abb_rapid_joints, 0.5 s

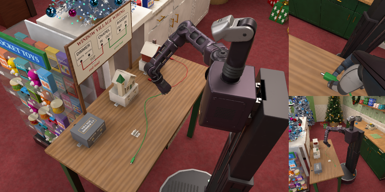R joints 83 61 -124 103 -88 76 72, 315 -331 136, 9 -39 -92, -90 37 -24, 4, tips 14 26 104, 14 48 105, 6 37 55, -9 36 48, -19 34 44. Torso joints 814. Base. Camera 179 689 1189, 17 -66 -73, -97 -25 0
MoveAbsJ [82.6,60.6,-124.1,103.3,-87.8,75.7,72.0], vmax, fine, tool0;
g_MoveTo 3.6;
Set_thumb [13.7,26.2,104.4];
Set_index [13.6,48.0,105.1];
Set_middle [5.6,36.9,54.6];
Set_ring [-8.9,35.8,48.4];
Set_little [-18.6,34.3,44.0];
Set_torso [814.2];
Set_base [0.0,0.0,0.0];

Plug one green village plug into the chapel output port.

MoveAbsJ [81.1,56.3,-125.7,102.8,-98.9,74.6,58.9], vmax, fine, tool0;
g_MoveTo 0.3;
Set_thumb [14.1,31.8,103.1];
Set_index [14.4,42.3,103.3];
Set_middle [5.6,37.0,54.0];
Set_ring [-9.1,35.8,48.4];
Set_little [-18.3,34.2,44.1];
Set_base [0.1,0.0,0.0];
